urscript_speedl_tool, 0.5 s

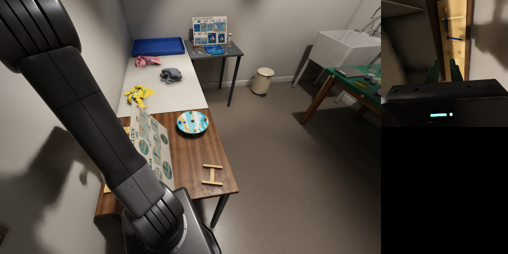R -343 580 454, 0 100 0, -99 0 -15, 22. Base. Camera 775, 0 73 68, 100 0 0

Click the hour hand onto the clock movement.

speedl(in_tool([0.091, 0.026, 0.212, 0.00, 0.00, 0.00]), a=5)
rq_move(203)
set_base([0.000, 0.000, 0.000])
